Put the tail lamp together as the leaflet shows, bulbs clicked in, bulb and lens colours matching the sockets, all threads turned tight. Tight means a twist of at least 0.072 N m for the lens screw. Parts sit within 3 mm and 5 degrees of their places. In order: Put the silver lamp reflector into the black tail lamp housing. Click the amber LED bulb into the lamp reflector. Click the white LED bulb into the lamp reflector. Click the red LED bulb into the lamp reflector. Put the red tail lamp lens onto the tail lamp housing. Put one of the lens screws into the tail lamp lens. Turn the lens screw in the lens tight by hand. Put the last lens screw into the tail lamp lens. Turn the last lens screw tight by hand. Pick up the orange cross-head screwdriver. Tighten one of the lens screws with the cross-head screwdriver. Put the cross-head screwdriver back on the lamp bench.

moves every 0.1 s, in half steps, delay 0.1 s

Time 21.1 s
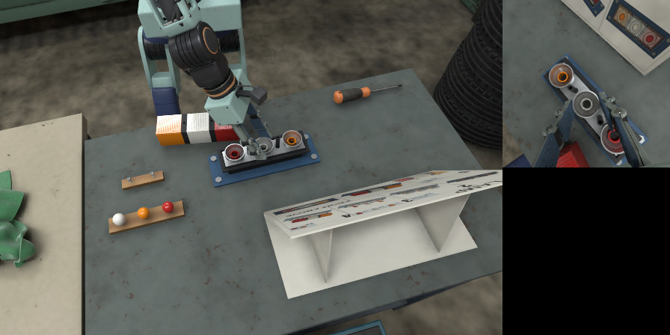C559 R504662357540591490475500403048e445528406

hold
hold
hold
R500478500
R496454499500498500500e497476531
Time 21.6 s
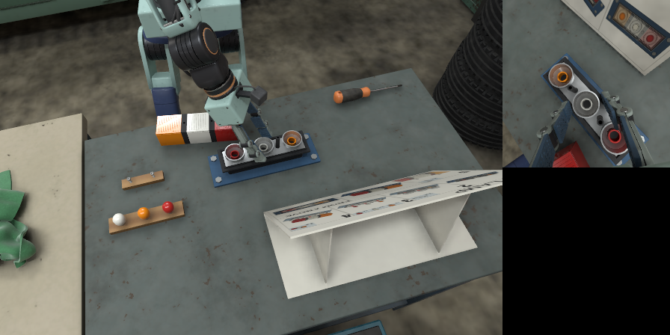C559 R504661357540591490475500403058e445528406

R482440493500488506500e498474538
R465440481497474511497e502478534
R441462468495450521500
R419484459494430531497
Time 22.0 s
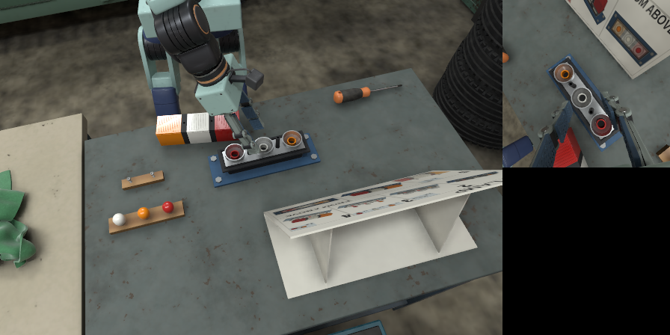C559 R499649354536593494491497401055e445522414

R409498454492422535500
R403502451491420537500
R403504451489422535500
R406506449487422532496
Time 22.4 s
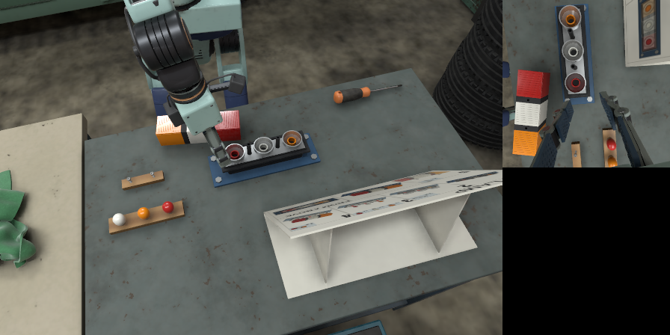C559 R479648344512599501548495413053e445525409

R405510447478422526500
R405512447470422518500e460494513
R406514449466422513500e446494519
R408514450464422512496
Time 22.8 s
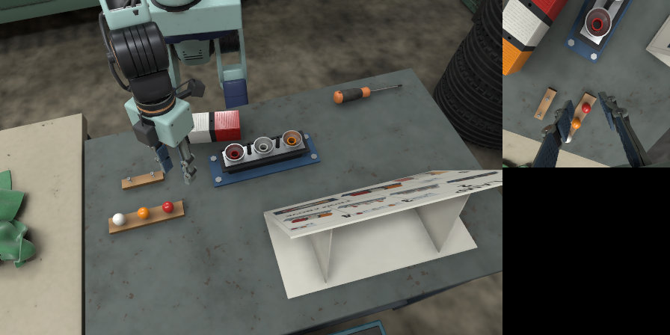C559 R458650332498599484589495456049e441526408

R417516454469426511500
R426516460471434511500
R447520471479452507500
R468524481486470503500
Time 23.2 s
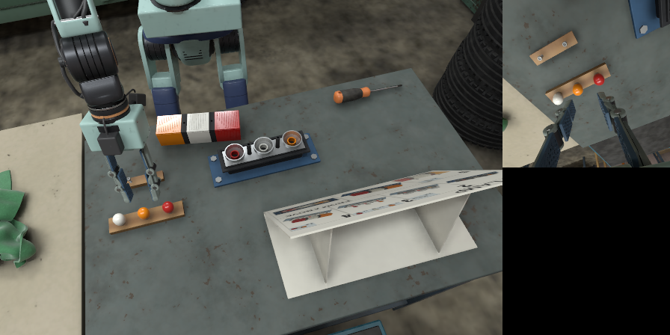C559 R441653323504593463600498507045e426528411

R483530488493486501500
R490532496
R497520500499500501500
hold
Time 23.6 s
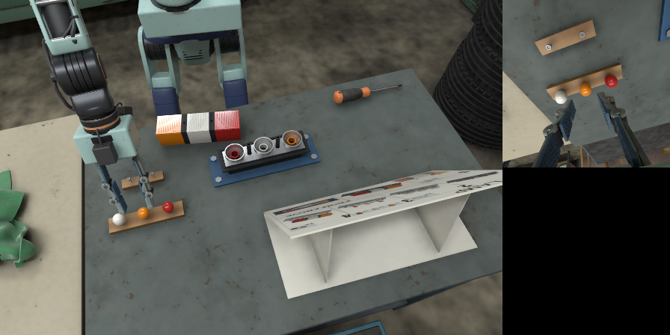C559 R437660320508591459599500517045e419532409

hold
R500500500
R501502499
R503512497
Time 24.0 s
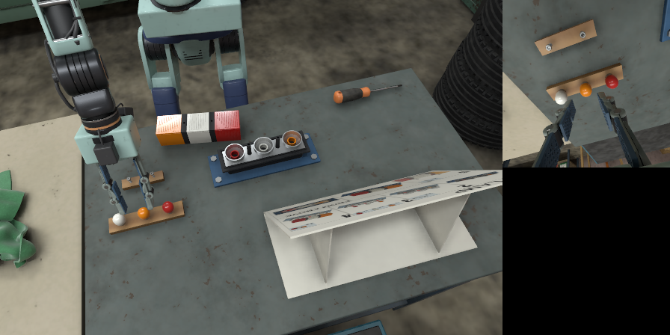C559 R437660320507591459599500517045e420532408

R503524497500500500495
R503528497
R501526499500500500494
R500524500
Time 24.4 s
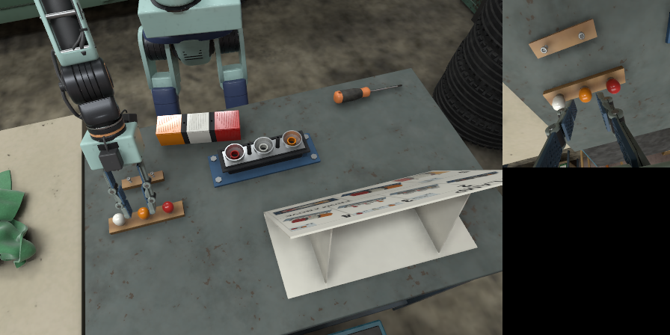C559 R438665320507591459598500517038e421534405

R500520500
R501512501
hold
hold
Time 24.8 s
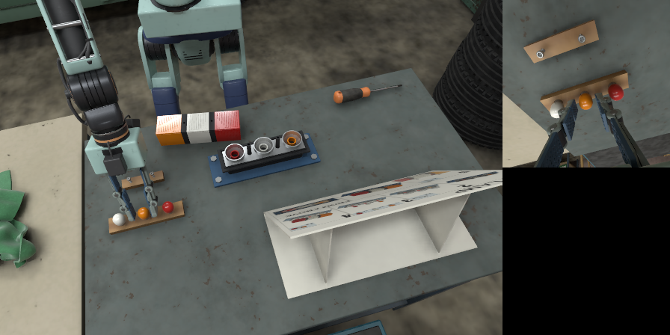C559 R438668320507591459599500517037e422536403

hold
R499500499500500500463
hold
hold
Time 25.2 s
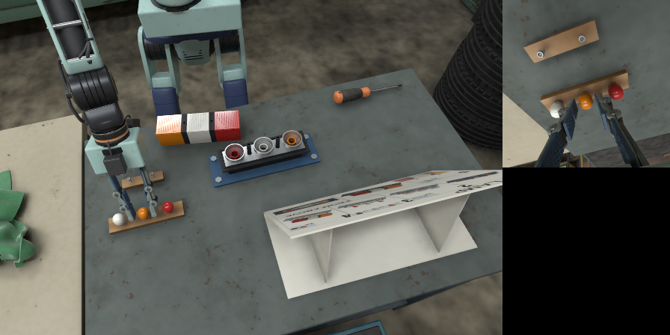C559 R438668320507591459599500517033e423536403

hold
hold
hold
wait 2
R500488500
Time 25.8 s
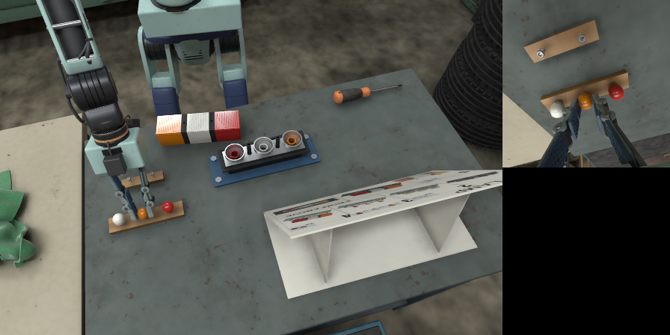C559 R438668320507591459599500517023e422536403

R500472500
R501458501
R503450503
R520438509501498499500
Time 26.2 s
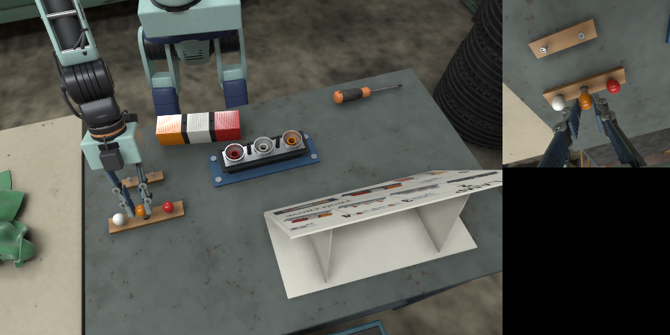C559 R438663320507591459599500517023e422534406

R542434521501496499500
R567450532500492500500
R585470540500490500500e539468526
R594480543500490500500e545472524
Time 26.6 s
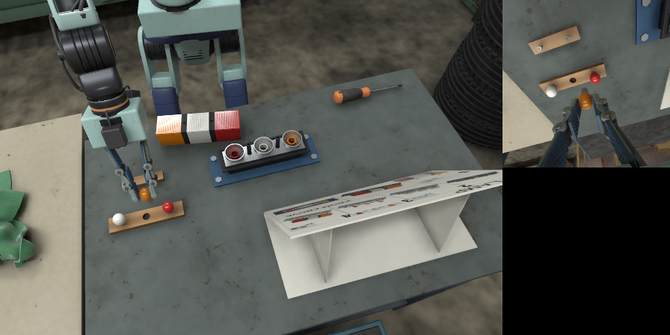C559 R447650324509591459598500520023e424526415

R597480546501490499500
R595482547501490499500
R592484544500490500500
R592486544500490500500
